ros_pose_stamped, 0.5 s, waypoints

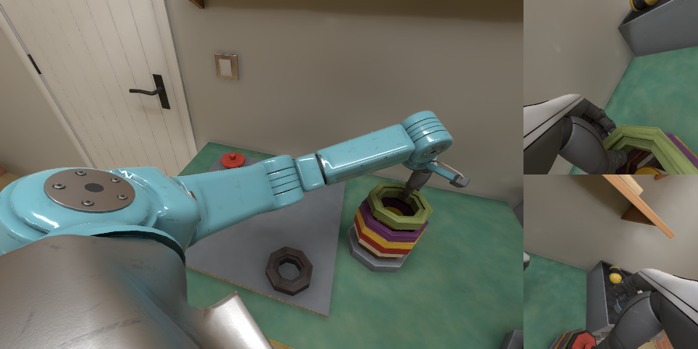R 540 -89 520, 0 0 -100, 100 0 0, 96, tips 15 -12 123, 21 106 124, 4 106 125. L 651 185 186, -5 0 -100, -99 -11 5, 18, tips 15 -30 124, 22 -63 125, 4 -63 125. Base. Camera 103 67 617, 45 60 -66, 80 -60 0
right_pose: {position: {x: 0.5401, y: -0.0893, z: 0.5202}, orientation: {x: -0.707, y: -0.707, z: 0.000, w: 0.000}}
right_gripper: {position: 0.0960}
right_thumb: {thumb_x: 0.0150, thumb_y: -0.0120, thumb_z: 0.1231}
right_index: {index_x: 0.0212, index_y: 0.1056, index_z: 0.1243}
right_middle: {middle_x: 0.0040, middle_y: 0.1063, middle_z: 0.1253}
left_pose: {position: {x: 0.6506, y: 0.1853, z: 0.1863}, orientation: {x: 0.744, y: -0.668, z: -0.016, w: 0.016}}
left_gripper: {position: 0.0182}
left_thumb: {thumb_x: 0.0150, thumb_y: -0.0298, thumb_z: 0.1237}
left_index: {index_x: 0.0219, index_y: -0.0625, index_z: 0.1249}
left_middle: {middle_x: 0.0040, middle_y: -0.0633, middle_z: 0.1247}
base: {forward: 0.0000, left: 0.0000, turn_left: 0.000}

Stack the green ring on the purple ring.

right_pose: {position: {x: 0.5399, y: -0.0893, z: 0.5203}, orientation: {x: -0.707, y: -0.707, z: 0.000, w: 0.000}}
left_pose: {position: {x: 0.6503, y: 0.1855, z: 0.1696}, orientation: {x: 0.749, y: -0.662, z: -0.025, w: 0.022}}
left_gripper: {position: 0.0037}
left_thumb: {thumb_x: 0.0176, thumb_y: -0.0527, thumb_z: 0.1148}
left_index: {index_x: 0.0209, index_y: -0.0494, index_z: 0.1205}
left_middle: {middle_x: 0.0042, middle_y: -0.0567, middle_z: 0.1223}
base: {forward: 0.0000, left: -0.0001, turn_left: 0.000}
